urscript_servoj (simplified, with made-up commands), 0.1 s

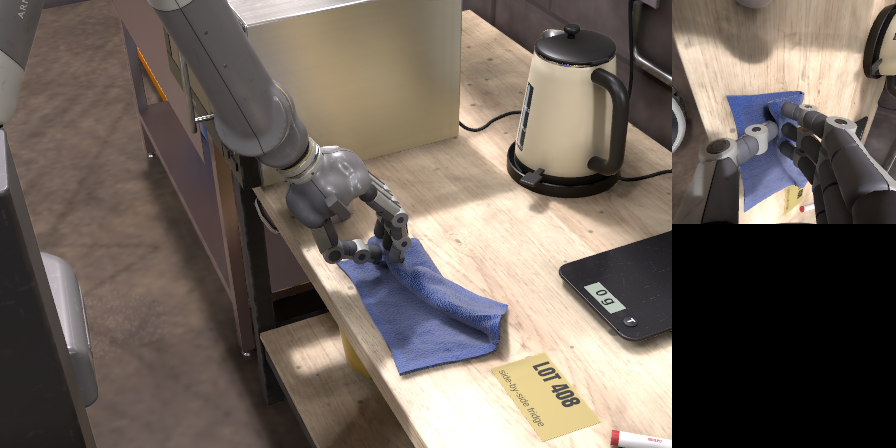R joints 54 28 -13 132 41 -15 -9, 217 -508 959, 0 -56 -83, 0 -83 56, 4, tips 0 -21 176, 30 5 178, 0 6 179, -30 5 178. Torso joints 831. Camera -773 -164 1729, 79 -22 -58, -31 -95 -5
servoj([0.9389, 0.4857, -0.2324, 2.3119, 0.7100, -0.2684, -0.1503])
rq_move(249)
set_thumb([0.000, -0.021, 0.176])
set_index([0.030, 0.005, 0.178])
set_middle([0.000, 0.006, 0.179])
set_ring([-0.030, 0.005, 0.178])
set_torso([0.831])

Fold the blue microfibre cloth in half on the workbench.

servoj([0.9757, 0.4965, -0.1704, 2.3577, 0.6890, -0.3621, -0.0695])
rq_move(252)
set_thumb([0.000, -0.020, 0.175])
set_index([0.030, 0.004, 0.177])
set_middle([0.000, 0.005, 0.178])
set_ring([-0.030, 0.005, 0.177])
